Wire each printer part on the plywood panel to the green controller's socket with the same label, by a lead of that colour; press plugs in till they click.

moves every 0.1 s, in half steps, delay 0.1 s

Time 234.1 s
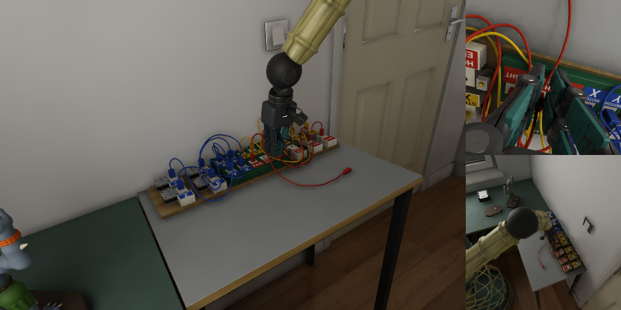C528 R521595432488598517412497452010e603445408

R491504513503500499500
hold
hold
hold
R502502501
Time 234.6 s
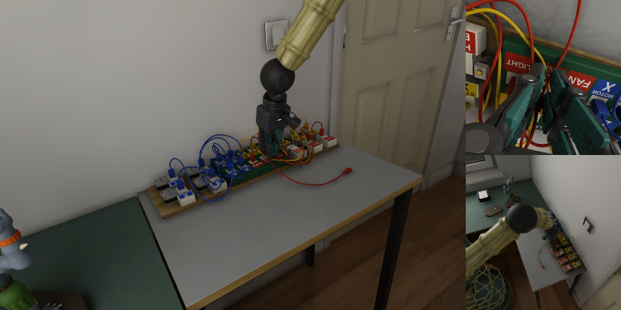C528 R519596436489597521413500451010e598446407

hold
R500504500
R502508501
R494508495
R485504490502500501500
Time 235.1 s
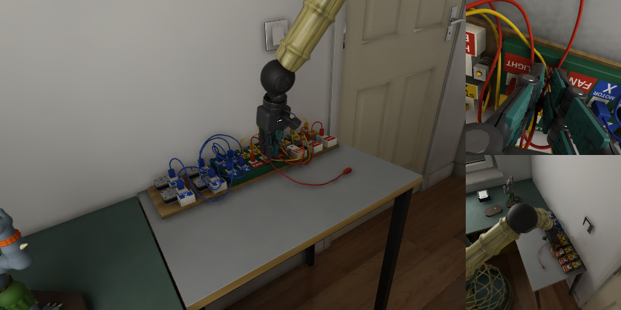C528 R519598437489597521413500451010e597447407

R488500492
R500498500
R505502503
R505506503
R500514500498500499500e501514512
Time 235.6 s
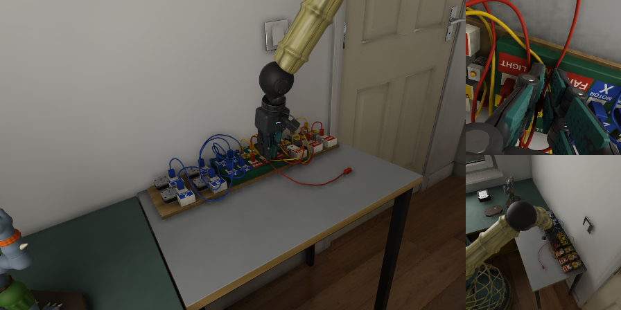C528 R518598436488597521413500451010e595446406

R500524500e498522517
R500532500496500498500e495526518
R502530501495500497500e497526519
R500532500e498526517
R502530501
